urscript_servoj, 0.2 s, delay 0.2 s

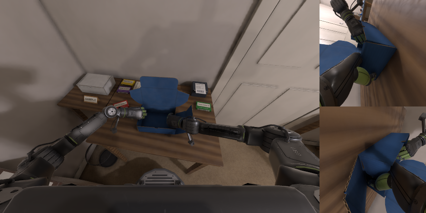R joints 48 42 -89 108 10 -41 -18, 470 -98 789, 75 -20 -64, 1 96 -28, 0, tips 15 39 125, 22 54 125, 4 50 125, -12 49 121, -27 49 109. L joints 28 40 -47 89 88 -41 -96, 500 129 790, 55 -18 -82, 15 98 -11, 4, tips 13 -42 121, 20 -60 124, 4 -61 125, -12 -62 121, -28 -63 109. Torso joints 451. Base. Head 0 52. Camera 96 0 1413, 61 0 -79, 0 -100 0
servoj([0.8457, 0.7290, -1.5599, 1.8765, 0.1803, -0.7190, -0.3174]) # right
rq_move(255) # right
set_thumb([0.015, 0.039, 0.125]) # right
set_index([0.022, 0.054, 0.125]) # right
set_middle([0.004, 0.050, 0.125]) # right
set_ring([-0.012, 0.049, 0.121]) # right
set_little([-0.027, 0.049, 0.109]) # right
servoj([0.4932, 0.7010, -0.8256, 1.5474, 1.5277, -0.7161, -1.6772]) # left
rq_move(246) # left
set_thumb([0.013, -0.042, 0.121]) # left
set_index([0.020, -0.060, 0.124]) # left
set_middle([0.004, -0.061, 0.125]) # left
set_ring([-0.012, -0.062, 0.121]) # left
set_little([-0.028, -0.063, 0.109]) # left
set_torso([0.451])
set_base([0.000, 0.000, 0.0000])
set_head([-0.0014, 0.9092])

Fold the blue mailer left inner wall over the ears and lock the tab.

servoj([0.8495, 0.7267, -1.5629, 1.8727, 0.1860, -0.7185, -0.3222]) # right
set_thumb([0.012, 0.057, 0.118]) # right
set_index([0.020, 0.043, 0.120]) # right
set_middle([0.004, 0.048, 0.124]) # right
set_ring([-0.012, 0.048, 0.120]) # right
servoj([0.4629, 0.6878, -0.8271, 1.5280, 1.5335, -0.6871, -1.7381]) # left
rq_move(255) # left
set_thumb([0.019, -0.066, 0.110]) # left
set_index([0.020, -0.048, 0.120]) # left
set_middle([0.005, -0.054, 0.122]) # left
set_ring([-0.012, -0.058, 0.120]) # left
set_little([-0.028, -0.061, 0.109]) # left
set_base([0.000, 0.000, -0.0001])
